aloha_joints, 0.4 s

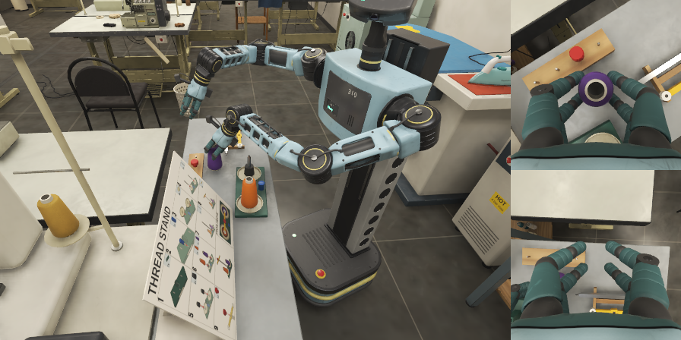R joints 71 73 -62 108 65 -83 140, 542 -380 190, 46 -14 -88, -29 -96 0, 25, tips 18 -21 131, 19 21 131, -19 21 131, -19 -20 131. L joints 64 -12 -73 67 47 -69 111, 494 -226 91, 31 -43 -85, -80 -60 0, 30, tips 19 23 130, 19 -23 131, -19 -25 131, -19 24 131. Torso joints 622. Base. Camera 725 631 754, -32 -68 -66, -91 42 1
[1.125, -0.213, -1.270, 1.175, 0.819, -1.207, 1.934, 0.27, 0.019, 0.023, 0.130, 0.019, -0.023, 0.131, -0.019, -0.025, 0.131, -0.019, 0.024, 0.131, 1.238, 1.266, -1.079, 1.887, 1.141, -1.443, 2.448, 0.23, 0.018, -0.021, 0.131, 0.019, 0.021, 0.131, -0.019, 0.021, 0.131, -0.019, -0.020, 0.131, 0.622, 0.000, 0.000, 0.000]

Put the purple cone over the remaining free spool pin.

[1.225, -0.096, -1.179, 1.448, 0.905, -1.416, 2.020, 0.13, 0.019, 0.012, 0.127, 0.019, -0.006, 0.125, -0.019, -0.005, 0.125, -0.019, 0.005, 0.125, 1.238, 1.266, -1.079, 1.888, 1.141, -1.443, 2.448, 0.22, 0.018, -0.021, 0.131, 0.019, 0.021, 0.131, -0.019, 0.021, 0.131, -0.019, -0.021, 0.131, 0.622, 0.000, 0.000, 0.000]
